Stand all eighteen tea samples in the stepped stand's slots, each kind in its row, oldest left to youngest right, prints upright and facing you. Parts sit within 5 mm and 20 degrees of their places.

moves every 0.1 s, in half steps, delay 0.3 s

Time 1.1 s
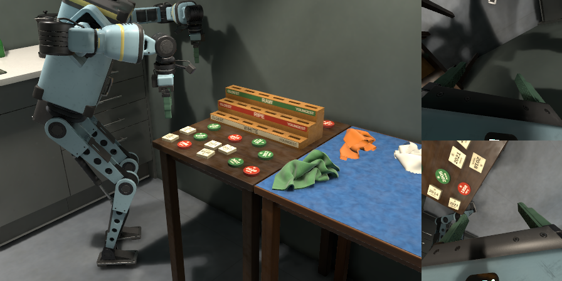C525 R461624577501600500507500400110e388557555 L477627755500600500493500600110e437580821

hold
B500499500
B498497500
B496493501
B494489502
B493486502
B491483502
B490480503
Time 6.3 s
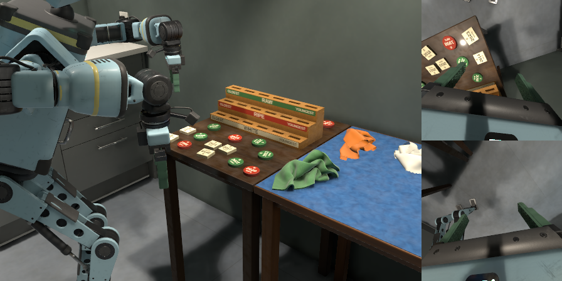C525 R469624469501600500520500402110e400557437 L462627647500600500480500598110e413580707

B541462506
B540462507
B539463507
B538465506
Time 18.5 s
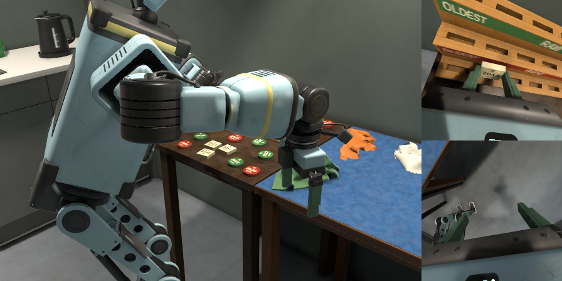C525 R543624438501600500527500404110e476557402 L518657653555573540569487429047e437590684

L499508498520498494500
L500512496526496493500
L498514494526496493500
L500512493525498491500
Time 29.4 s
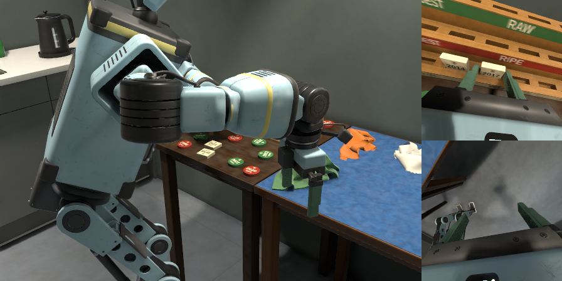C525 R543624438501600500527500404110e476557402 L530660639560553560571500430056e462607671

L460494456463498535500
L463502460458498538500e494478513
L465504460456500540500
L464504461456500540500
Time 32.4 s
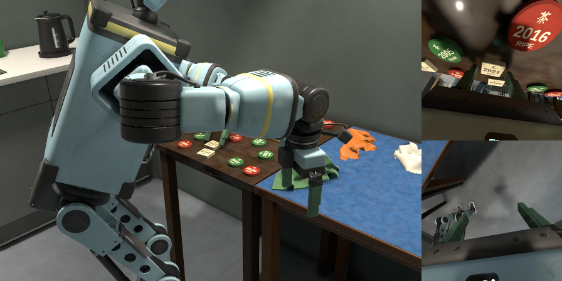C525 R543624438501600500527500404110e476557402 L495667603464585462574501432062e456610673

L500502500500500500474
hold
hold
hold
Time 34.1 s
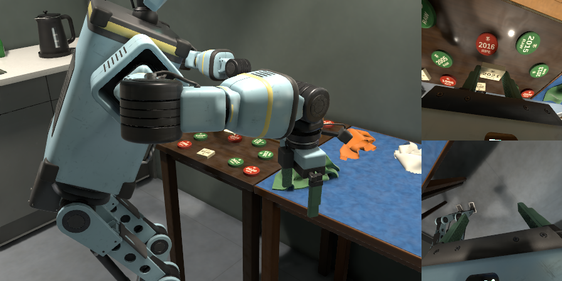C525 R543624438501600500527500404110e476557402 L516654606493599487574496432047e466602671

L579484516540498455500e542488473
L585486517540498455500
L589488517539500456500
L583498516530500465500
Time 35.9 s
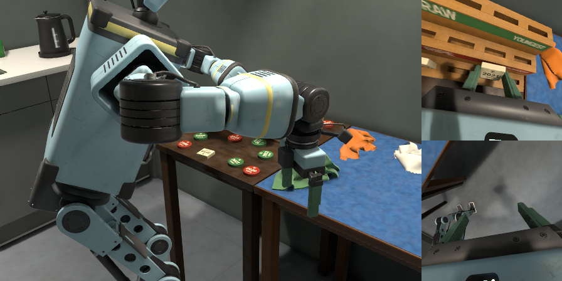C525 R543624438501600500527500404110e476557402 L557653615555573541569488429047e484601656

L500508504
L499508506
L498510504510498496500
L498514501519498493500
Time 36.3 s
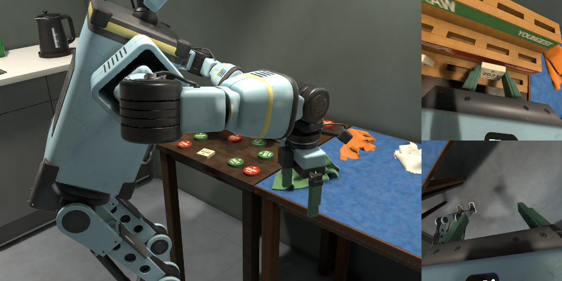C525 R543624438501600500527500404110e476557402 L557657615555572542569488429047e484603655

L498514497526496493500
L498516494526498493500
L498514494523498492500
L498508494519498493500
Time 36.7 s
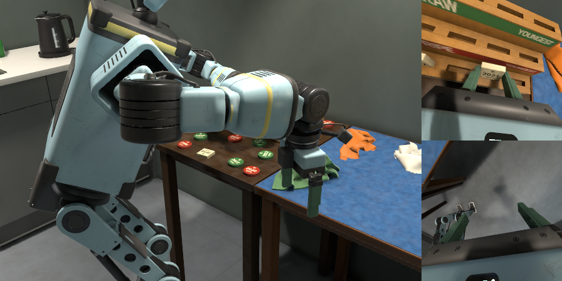C525 R543624438501600500527500404110e476557402 L557658615557567547570490429047e485605653

L500504496512500497500
L499504498504500500500
hold
hold
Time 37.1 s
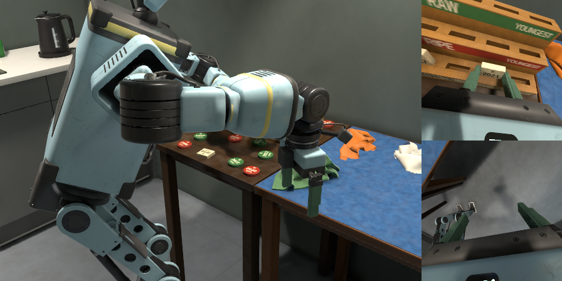C525 R543624438501600500527500404110e476557402 L557661614560553560571499430047e489608647

L500502500498500501510
L500502500498500501509
hold
hold
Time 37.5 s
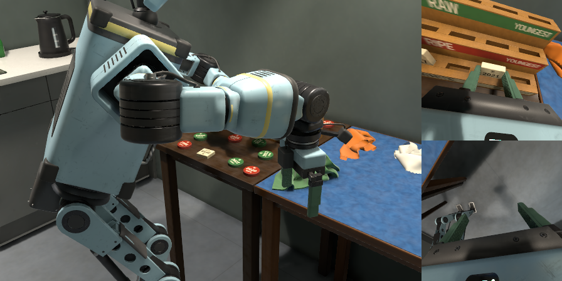C525 R543624438501600500527500404110e476557402 L557661614560552561571500430047e489608646

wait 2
L493488493
L485476484
L474466462494500506500e510486494
L465464442487500513512e513486487
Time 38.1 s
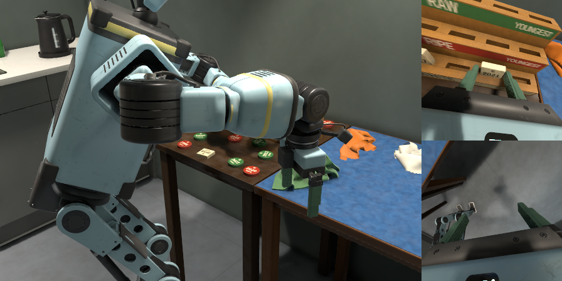C525 R543624438501600500527500404110e476557402 L557661614560553560571500430056e489608646

L461472423473498522500e513496480
L457490414462498534500
L459498413456498540500
L464502417455498541500e512504481
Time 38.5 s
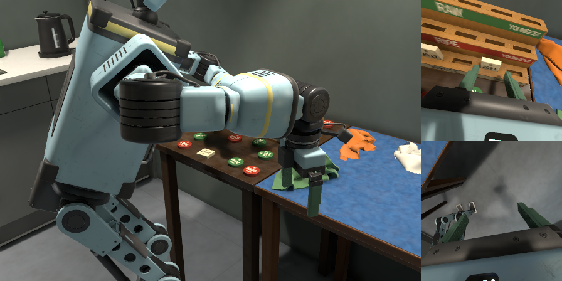C525 R543624438501600500527500404110e476557402 L551654606558558557571500429057e491606645

L466504420453500542500e516480488
L467504422453498542500e515478490
L467504422453496542500
L465508418454498543500
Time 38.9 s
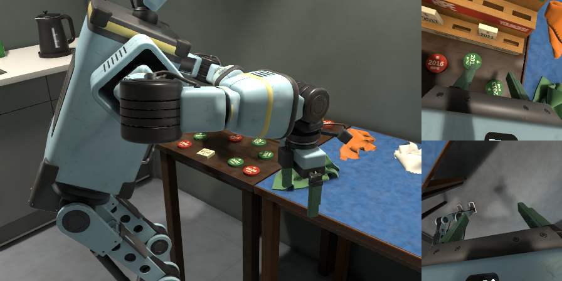C525 R543624438501600500527500404110e476557402 L542653588537586536572498431068e493607640

L464508414456498542500
L462512410456498540500
L465520418465498531500
L473528434476498522500
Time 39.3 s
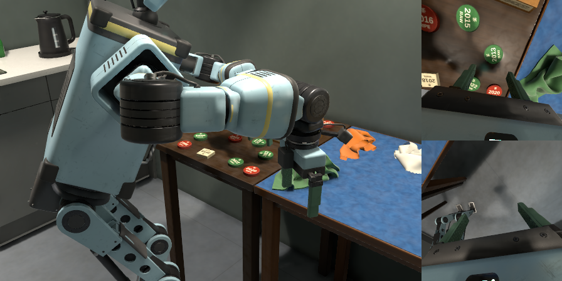C525 R543624438501600500527500404110e476557402 L535654571507600505574498433068e495607636

L481530455487500513500
L489528476493500507500
L495522492
L499514498
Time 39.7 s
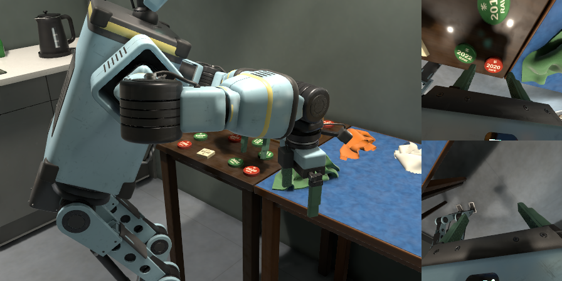C525 R543624438501600500527500404110e476557402 L527658554482596480575500434068e494615628

hold
hold
hold
hold
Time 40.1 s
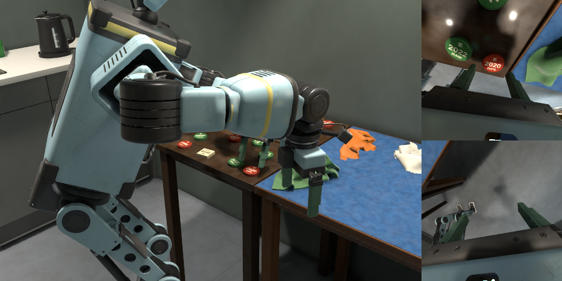C525 R543624438501600500527500404110e476557402 L526662551479595477575500434068e493618626

hold
L500512500
L499524498
L499528498
L500524500
L500518500
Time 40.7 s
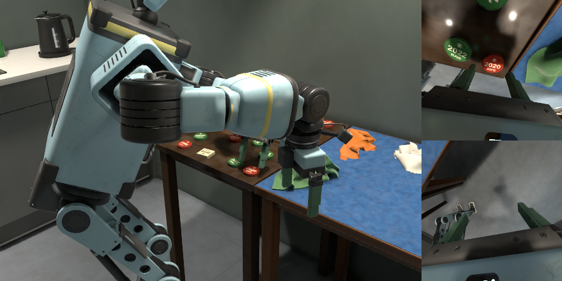C525 R543624438501600500527500404110e476557402 L526663551479595477575500434068e492619626

L500514500
hold
hold
L500500500500498500474
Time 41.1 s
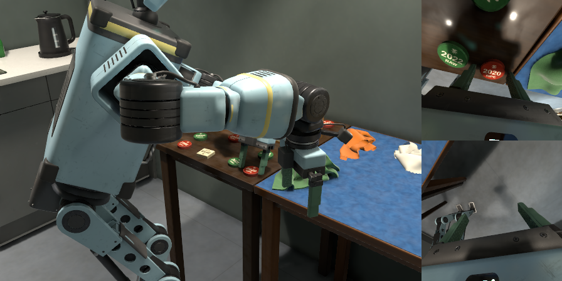C525 R543624438501600500527500404110e476557402 L525669550479595477575500434068e491621626

hold
hold
hold
hold
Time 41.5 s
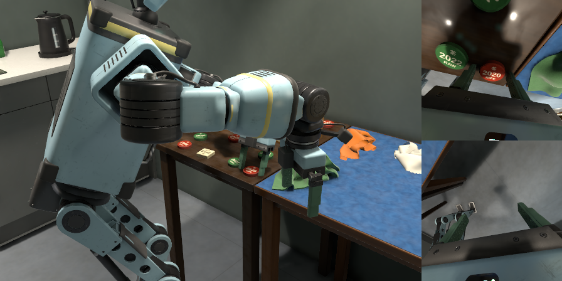C525 R543624438501600500527500404110e476557402 L525670550479595477575500434066e491621626

hold
L500484500
L505466504
L520450520506502494500
L536444541513502487500
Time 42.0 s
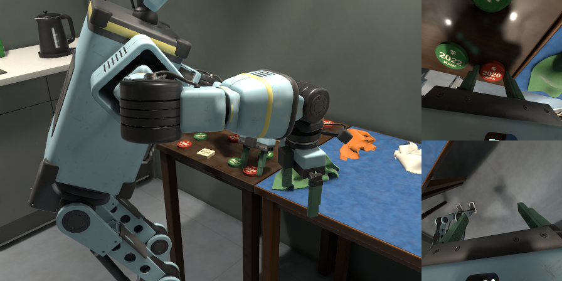C525 R543624438501600500527500404110e476557402 L525670550480595477576500435053e491621626

L553446561527502476500
L563454574538502466500
L566462574544502460500
L563468574547502458500e519442512
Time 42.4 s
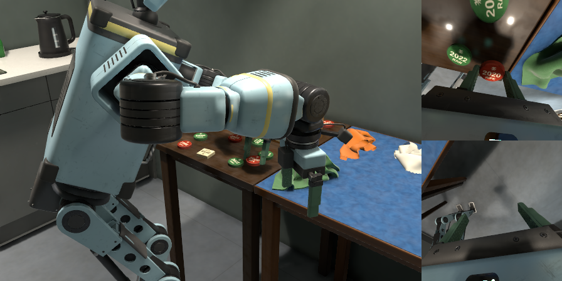C525 R543624438501600500527500404110e476557402 L528662553483596480575500434053e494616628

L560472568549502457500
L559472567546500457500
L555474564546502457500
L555472564547502458500
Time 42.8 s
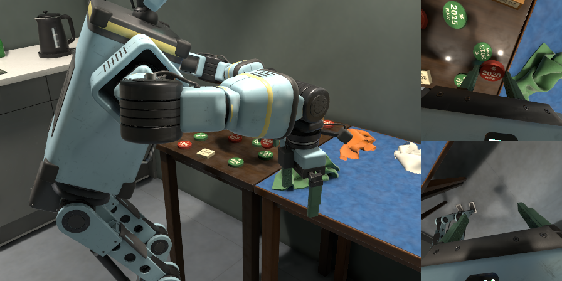C525 R543624438501600500527500404110e476557402 L543652570512599511574499432053e498604631

L555472564547502458500
L559472567546502457500
L562472572546502457500
L564476575544502460500
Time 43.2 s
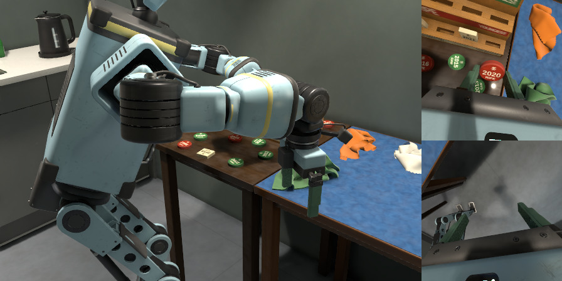C525 R543624438501600500527500404110e476557402 L556646584542580543573499431053e501596632

L561486570535502469500
L551500558524502478500
L536512541514500489500e501504497
L521520525505500497500e501506494
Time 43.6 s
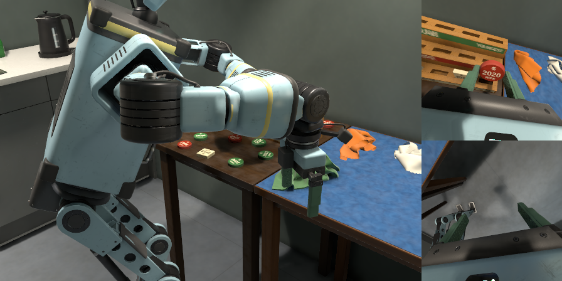C525 R543624438501600500527500404110e476557402 L568641598561550561571499430053e502592631

L512518511502500499500e499504498
L505512504
L500508500
hold
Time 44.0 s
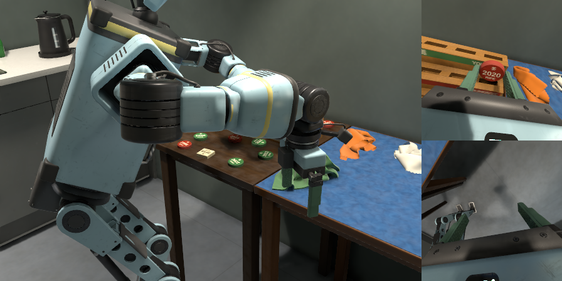C525 R543624438501600500527500404110e476557402 L578642609567530567571500429053e502593631

hold
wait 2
L501508502
L502516503497500499500
L501518502
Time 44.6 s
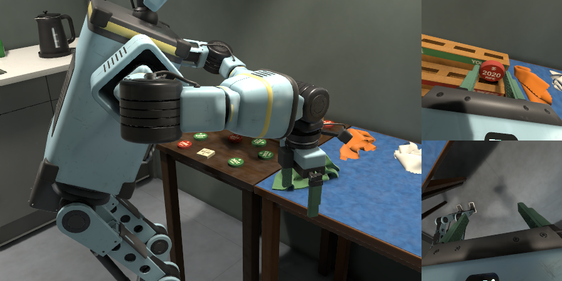C525 R543624438501600500527500404110e476557402 L579644610567530568571500429053e502594630

L500512500
L500512500
L500514500
L500514500
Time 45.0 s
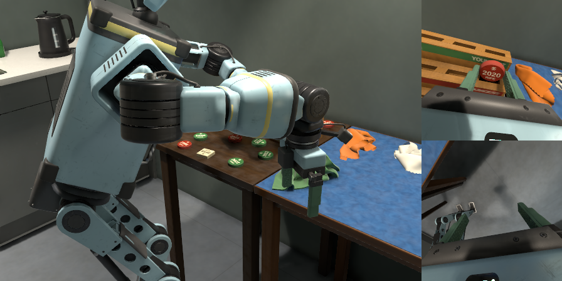C525 R543624438501600500527500404110e476557402 L579647610567531567571499430053e502595630

L500512500
hold
hold
hold
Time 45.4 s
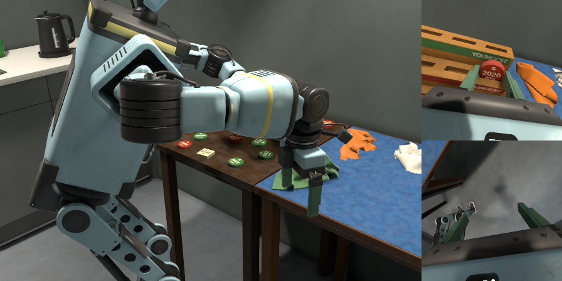C525 R543624438501600500527500404110e476557402 L579649610567531567571499429053e501597629

L500500500500500500510
L500500500500500500509
hold
hold
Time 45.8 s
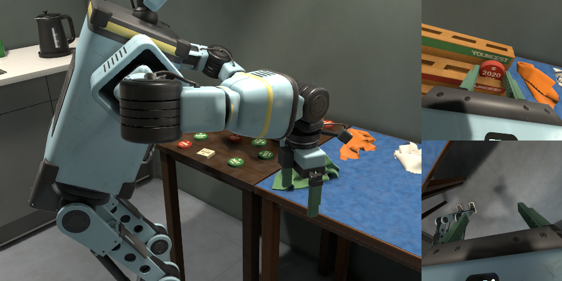C525 R543624438501600500527500404110e476557402 L579650610567531567571499429053e501597629

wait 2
L492490491
L481478481
L462472467495502508500
L443476455489502516506
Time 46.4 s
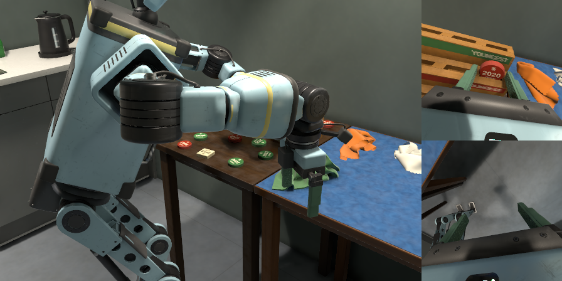C525 R543624438501600500527500404110e476557402 L579650610567531567571499429062e501597629

L428490446478504528500
L423504442469508541500
L424512447465508549500e489492528
L428516451463508550500e488496526
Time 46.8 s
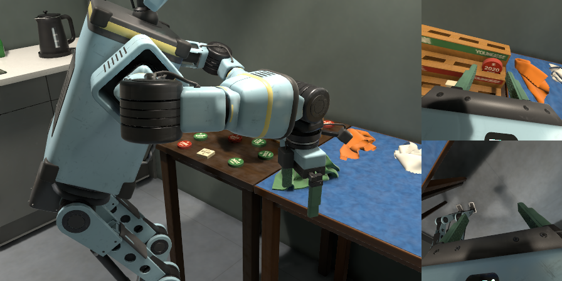C525 R543624438501600500527500404110e476557402 L571645604566537565570500429068e501594631

L432516453461508551500
L433518455461508551500
L433518457461508551500
L432518456461508551500
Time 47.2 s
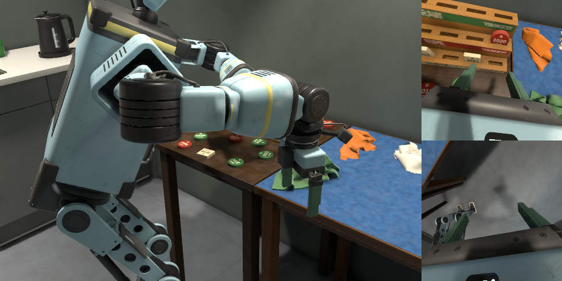C525 R543624438501600500527500404110e476557402 L555646592552571548565505424068e499593637

L431516454460508549500
L428518453460508549500
L422522452461508551500
L420524449463508550500
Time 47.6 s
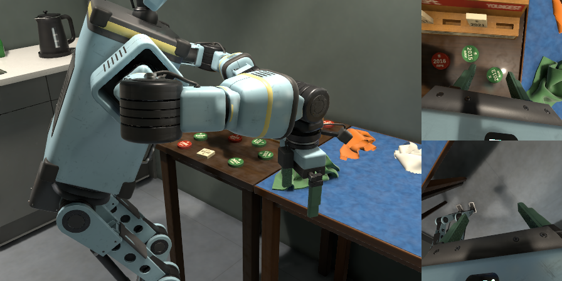C525 R543624438501600500527500404110e476557402 L540650583523595523558506419068e496597641

L428530453470506538500
L440536462479504527500
L459536476487504517500
L479530485494502509500
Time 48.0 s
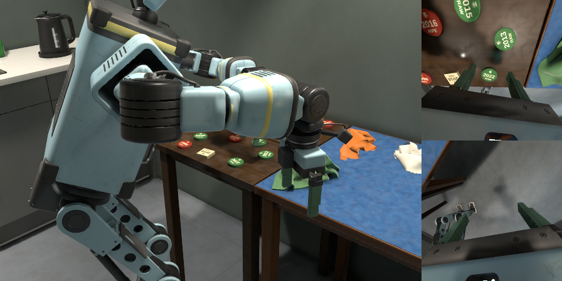C525 R543624438501600500527500404110e476557402 L524654573487599495551502414068e492605643

L491520494
L496512498
hold
L500502500
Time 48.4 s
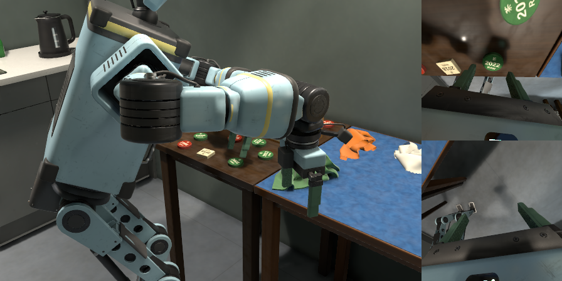C525 R543624438501600500527500404110e476557402 L514661567473595485549500413068e489612642

hold
hold
hold
L500514500
L500526500e498506501
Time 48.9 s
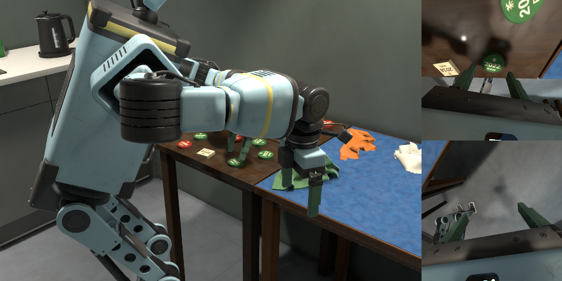C525 R543624438501600500527500404110e476557402 L514662567473595485549500413068e489613641

L500530500e497506499
L500524500
L500518500
L500514500
